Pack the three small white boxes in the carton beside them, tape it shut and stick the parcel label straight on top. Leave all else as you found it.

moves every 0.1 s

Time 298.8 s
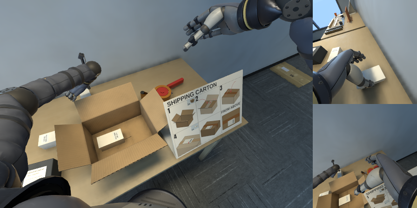C553 R517552346425566507517509598096t515488623i521606624m504606625r487607622l472604602e605568289 L389651385478591534584501554082t515501625i521405626m504405625r487404622l472405607e397583310 E512553

R498500500 L498500499
R497500500 L497500499
hold
hold
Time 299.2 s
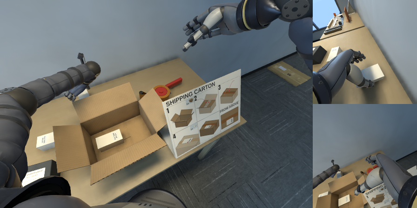C553 R517552346425566507517509598096t515488623i521606624m504606625r487607622l472604602e607568288 L389651385478591534584500554082t515501625i521405626m504405625r487404622l472405607e398583311 E512553

hold
hold
hold
hold
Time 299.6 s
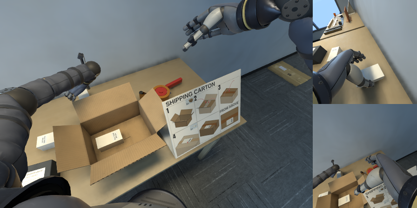C553 R517552346425566507517509598096t515488623i521606624m504606625r487607622l472604602e606567288 L389651385478591534584500554082t515501625i521405626m504405625r487404622l472405607e398583311 E512553

L498514503500499500500
L498528506
L499532505500499500500
L499528503t500497500i500503500m500504500r500504500l500504502
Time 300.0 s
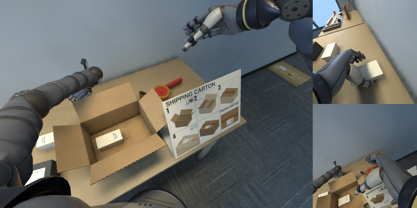C553 R517552346425566507517509598096t515488623i521606624m504606625r487607622l472604602e606567288 L388661387478591534583500555081t515501625i521405626m504405625r487404622l472405607e404587313 E512553

L499523501t500496500i500504500m500505500l500505502
L500517500t500496500m500505500r500505500
L500509500t500496500i500504500m500505500r500505500l500502501
Lt500496500i500504500
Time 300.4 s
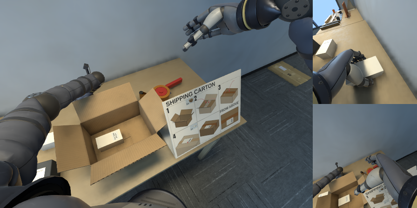C553 R517552346425566507517509598096t515488623i521606624m504606625r487607622l472604602e606567288 L388668387478591534583500555070t515496625i521410626m504411625r488411622l473410609e409591314 E512553

Lt500500499i500499500m500501500
Lt500493500i500503500m500502500r500505500
Lt501480499i500510500m500506500
Lt502466495i499519499m500510499r500504500l500501500
Lt502463491i499519498m500511498r500502500l500502501
